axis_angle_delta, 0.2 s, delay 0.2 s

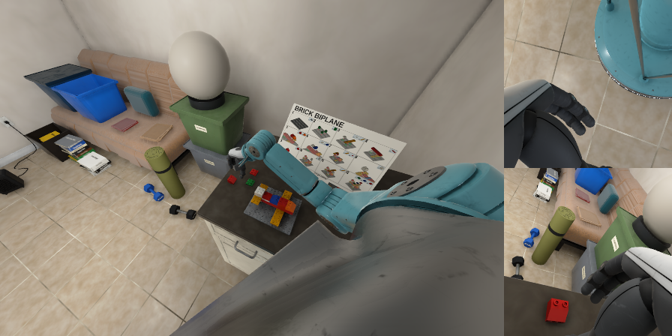R 490 -245 1015, 0 10 -100, 100 3 0, 53, tips 15 13 124, 21 80 125, 4 81 125. L -75 280 593, -69 6 -72, -73 -3 69, 52, tips 15 -13 124, 21 -80 125, 4 -80 125. Base. Head -34 49. Camera 89 -44 1533, 54 -37 -75, -57 -82 0

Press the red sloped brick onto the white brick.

right position: 1.7 0.4 -1.0; rotation: 0.05 -0.02 -1.00 18.1; thumb: 0.0 0.0 0.0; index: 0.0 0.0 0.0; middle: 0.0 0.0 0.0
left position: 0.0 0.0 0.0; thumb: -0.1 0.0 0.0; index: 0.0 0.0 0.0; middle: 0.0 0.0 0.0
base: 0.0 0.0 0.0
